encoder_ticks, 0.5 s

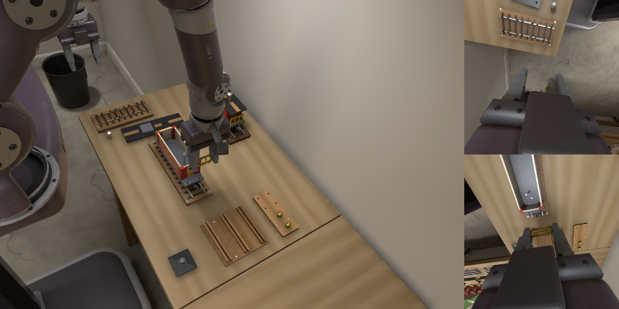R joints -13 35 40 89 0 16 -77, 413 -109 937, 0 0 -100, 100 -1 0, 43. L joints 32 43 6 136 -3 -5 -119, 285 326 972, 0 -1 -100, -100 1 0, 57. Torso joints 853. Base. Camera 128 -558 1563, 42 52 -75, 84 -54 10
1903,2449,2506,3058,2043,2226,1177,43,2407,2541,2116,3593,2014,1992,695,57,853,0,0,2048

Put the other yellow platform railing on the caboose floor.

1877,2547,2535,3002,2064,2158,1182,33,2409,2541,2116,3594,2009,1991,698,57,853,0,0,2048
